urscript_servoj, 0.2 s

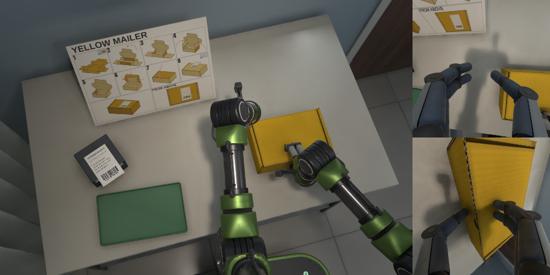R joints -30 3 85 2 -93 27, 496 -17 875, 57 3 -82, 82 5 57, 43, tips 0 -32 146, 12 29 146, -12 29 147. L joints -4 12 89 30 -80 87, 624 158 973, 35 16 -92, 4 -99 -16, 33, tips 0 26 145, 12 -25 146, -12 -25 147. Torso joints 777. Base. Camera 158 316 2144, 33 -6 -94, -14 -99 1
servoj([-0.5259, 0.0505, 1.4919, 0.0354, -1.6223, 0.4638]) # right
rq_move(167) # right
set_thumb([0.000, -0.032, 0.146]) # right
set_index([0.012, 0.029, 0.146]) # right
set_middle([-0.012, 0.029, 0.147]) # right
servoj([-0.0634, 0.2161, 1.5507, 0.5212, -1.4049, 1.5235]) # left
rq_move(187) # left
set_thumb([0.000, 0.026, 0.145]) # left
set_index([0.012, -0.025, 0.146]) # left
set_middle([-0.012, -0.025, 0.147]) # left
set_torso([0.777])
set_base([0.000, 0.000, 0.0000])

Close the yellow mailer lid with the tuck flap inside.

servoj([-0.5282, 0.0464, 1.4855, 0.0310, -1.6056, 0.4656]) # right
rq_move(171) # right
set_thumb([0.000, -0.031, 0.146]) # right
set_index([0.012, 0.028, 0.146]) # right
set_middle([-0.012, 0.027, 0.147]) # right
servoj([0.0358, 0.0759, 1.7410, 0.3747, -1.5421, 1.2455]) # left
set_thumb([0.000, 0.026, 0.146]) # left
